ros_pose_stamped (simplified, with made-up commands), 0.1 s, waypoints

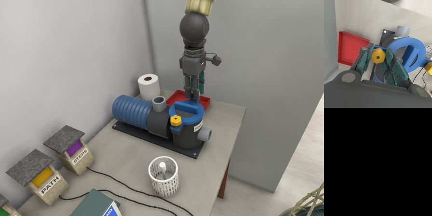R 499 -510 190, 0 0 -100, 74 67 0, 33. Base. Camera 737 41 596, -15 -77 -62, -96 27 -11
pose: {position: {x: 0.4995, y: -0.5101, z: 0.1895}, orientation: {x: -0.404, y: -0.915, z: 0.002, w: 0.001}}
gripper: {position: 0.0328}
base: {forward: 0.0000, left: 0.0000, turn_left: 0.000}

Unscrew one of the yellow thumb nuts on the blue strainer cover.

pose: {position: {x: 0.4993, y: -0.5102, z: 0.1874}, orientation: {x: -0.401, y: -0.916, z: 0.002, w: 0.001}}
gripper: {position: 0.0000}
base: {forward: -0.0003, left: 0.0000, turn_left: -0.001}
